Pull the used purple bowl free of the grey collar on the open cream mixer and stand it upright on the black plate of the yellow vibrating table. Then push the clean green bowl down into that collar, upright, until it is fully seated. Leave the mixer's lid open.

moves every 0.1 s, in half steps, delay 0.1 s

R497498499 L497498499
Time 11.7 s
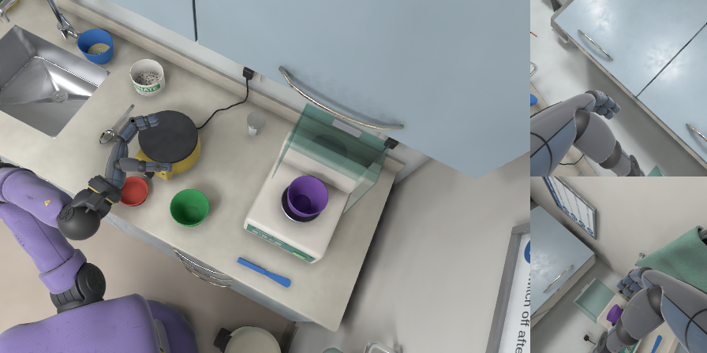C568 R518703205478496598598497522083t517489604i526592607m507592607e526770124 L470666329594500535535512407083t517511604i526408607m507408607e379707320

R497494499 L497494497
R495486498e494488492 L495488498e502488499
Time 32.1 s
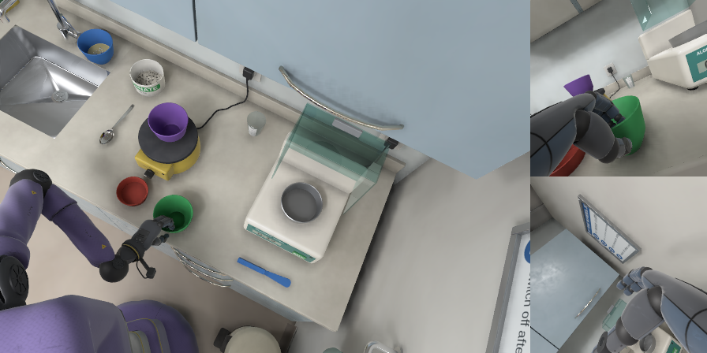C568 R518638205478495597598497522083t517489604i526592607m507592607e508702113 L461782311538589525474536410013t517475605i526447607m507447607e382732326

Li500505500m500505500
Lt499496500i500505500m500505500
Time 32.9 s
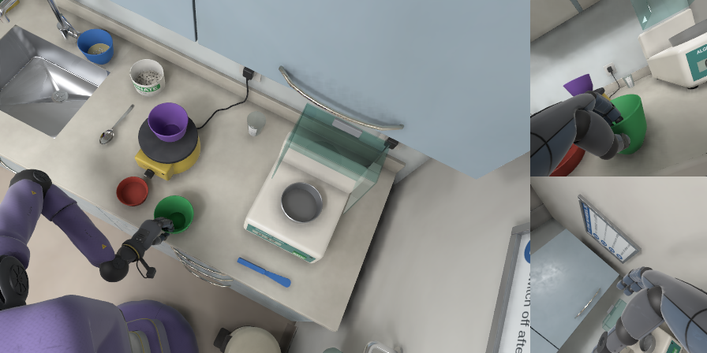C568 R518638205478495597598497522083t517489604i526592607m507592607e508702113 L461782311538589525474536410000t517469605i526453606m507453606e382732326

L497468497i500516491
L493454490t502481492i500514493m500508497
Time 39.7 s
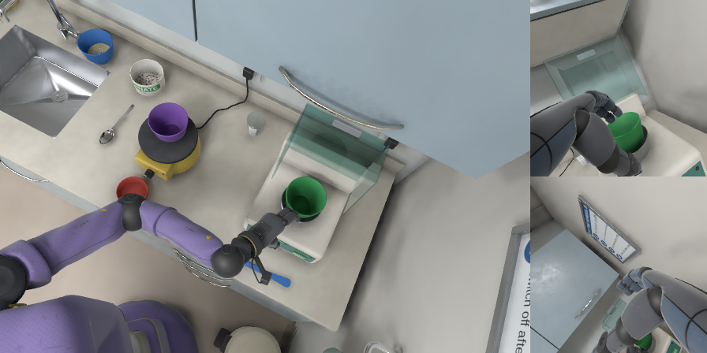C568 R519638205478495597598497522083t517489604i526592607m507592607e508702113 L541727298548586516452541423066t517500605i526419607m507419607e447726310

L487492482
hold
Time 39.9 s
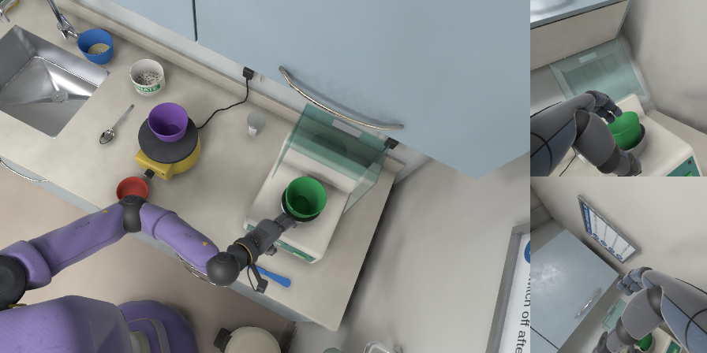C568 R519638205478495597598497522083t517489604i526592607m507592607e508702113 L540726296548586516452541423066t517500605i526419607m507419607e447726309

hold
hold
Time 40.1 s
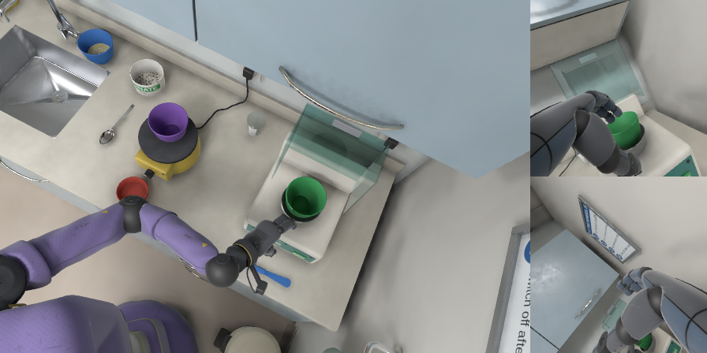C568 R519638205478495597598497522083t517489604i526592607m507592607e508702113 L540726296548586516452541423066t517500605i526419607m507419607e447726309

hold
hold
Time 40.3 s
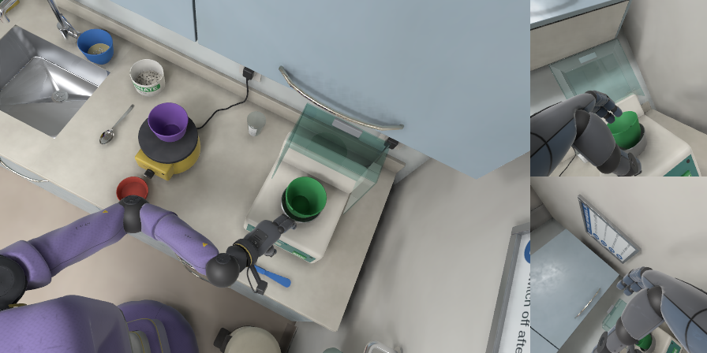C568 R519638205478495597598497522083t517489604i526592607m507592607e508702113 L540726296548586516452541423066t517500605i526419607m507419607e447726309

hold
hold
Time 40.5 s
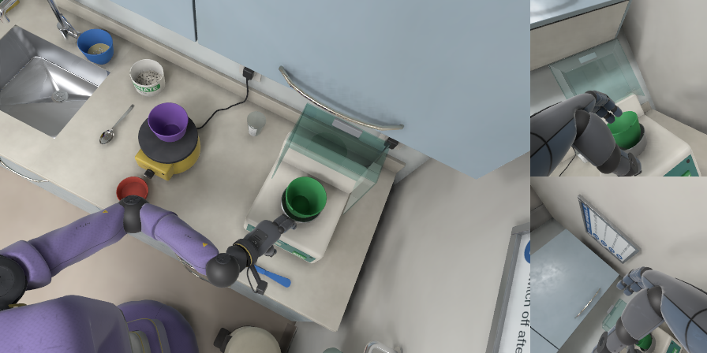C568 R519638205478495597598497522083t517489604i526592607m507592607e508702113 L540726296548586516452541423066t517500605i526419607m507419607e447726309

hold
hold
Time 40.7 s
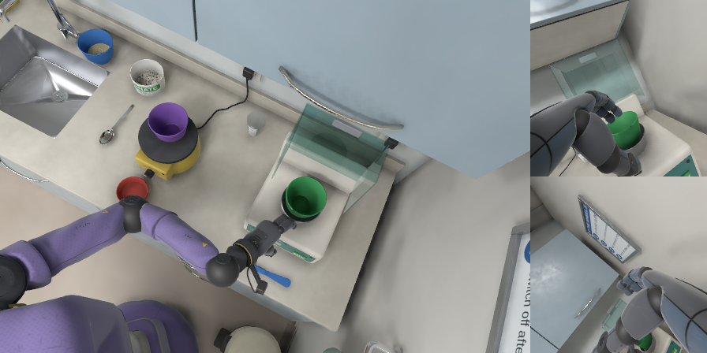C568 R519638205478495597598497522083t517489604i526592607m507592607e508702113 L540726296548586516452541423066t517500605i526419607m507419607e447726309

done
